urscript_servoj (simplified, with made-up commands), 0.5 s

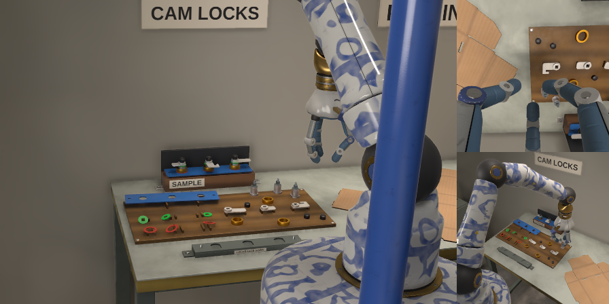R joints -1 39 -44 96 31 58 -93, 479 -243 128, -1 1 -100, 77 63 0, 31, tips 0 -26 147, 20 11 147, -20 11 147. Torso joints 531. Base. Camera -553 733 621, 77 -54 -33, -56 -83 3
servoj([-0.0128, 0.6873, -0.7619, 1.6755, 0.5461, 1.0132, -1.6226])
rq_move(199)
set_thumb([0.000, -0.026, 0.147])
set_index([0.020, 0.011, 0.147])
set_middle([-0.020, 0.011, 0.147])
set_torso([0.531])
set_base([0.000, 0.000, 0.0000])

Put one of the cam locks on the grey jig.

servoj([0.0010, 0.8604, -0.7476, 1.4970, 0.6439, 1.0436, -1.3214])
rq_move(203)
set_thumb([0.000, -0.023, 0.146])
set_index([0.020, 0.012, 0.146])
set_middle([-0.020, 0.012, 0.146])
